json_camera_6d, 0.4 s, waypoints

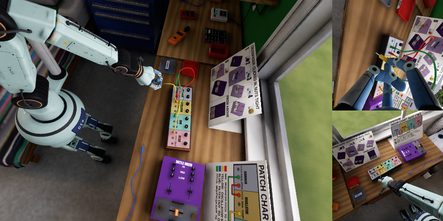R -37 -138 843, 54 19 82, 82 10 -57, 12, tips 0 26 97, 6 4 146, -7 4 146. Base. Camera 1759, 6 -42 -90
{"arm": {"position": [-0.037, -0.138, 0.843], "rotation": [0.190, -0.976, 0.106, 0.819, 0.098, -0.566], "gripper": 0.012, "thumb": [0.000, 0.026, 0.097], "index": [0.006, 0.004, 0.146], "middle": [-0.007, 0.004, 0.146]}, "base": [0.000, 0.000, 0.000]}

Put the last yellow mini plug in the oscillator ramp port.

{"arm": {"position": [-0.003, -0.055, 0.842], "rotation": [0.090, -0.933, 0.348, 0.533, -0.250, -0.808], "gripper": 0.000, "thumb": [0.000, 0.026, 0.098], "index": [-0.002, 0.003, 0.142], "middle": [0.001, 0.003, 0.142]}, "base": [0.000, 0.000, 0.000]}
